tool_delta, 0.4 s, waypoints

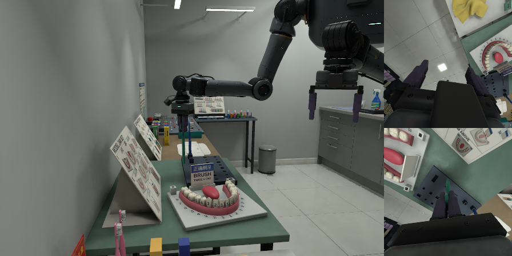R -43 219 1160, 1 100 1, -83 0 55, 10. L 385 98 695, 0 100 0, -86 0 51, 94. Base. Camera 467, 0 18 98, 100 1 0

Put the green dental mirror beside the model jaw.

R615452502500501550490 L500500500
